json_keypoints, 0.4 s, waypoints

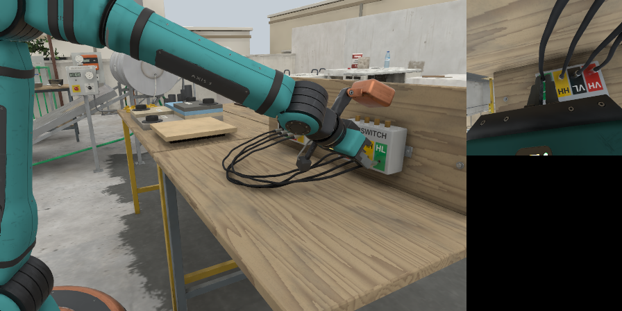R 863 49 84, 73 29 -62, -37 93 0, 7. Camera 525 -599 317, 6 95 -30, 100 -8 -3
{"arm": {"points": [775.5, 13.9, 158.1, 868.2, 36.6, 84.2, 858.3, 61.3, 84.1]}}

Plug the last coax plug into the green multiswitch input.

{"arm": {"points": [785.9, 18.1, 158.5, 877.4, 44.0, 84.5, 869.9, 62.5, 84.5]}}
